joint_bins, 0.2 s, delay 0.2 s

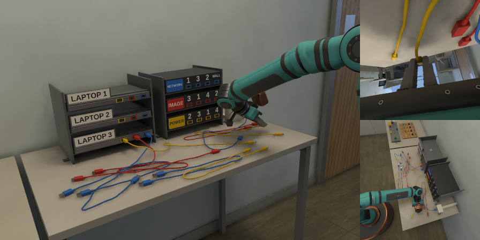R joints -13 10 107 -49 82 119, 706 -23 44, 0 -77 -64, 100 0 1, 12. Camera -329 789 471, 88 -37 -30, -40 -92 -5

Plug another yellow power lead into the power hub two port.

128 128 128 128 128 128 0
